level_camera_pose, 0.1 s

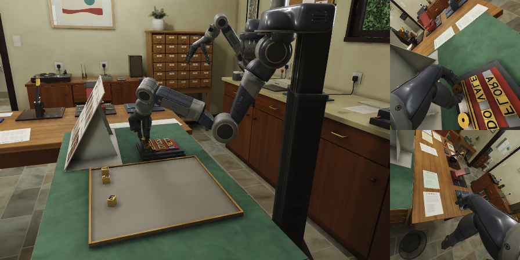R 20 135 1558, 0 100 0, -96 0 29, 96, tips 15 -12 123, 21 106 124, 4 106 125, -13 107 122, -28 104 102. L -195 397 1062, 3 100 -6, 48 -7 -87, 24, tips 16 -26 124, 25 -65 126, 6 -66 126, -10 -42 56, -22 -42 51. Base. Camera 446, 1 32 95, 100 -2 0
R505534639500600500404500529096t500500500i500500500m500500500r500500500l500500500 L451599516503600494548493413024t500500500i500500500m500500500r500500500l500500500 B500500500

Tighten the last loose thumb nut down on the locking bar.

L451599516505600496574493433035t500505500i500492500m500494500r500501502l501501503
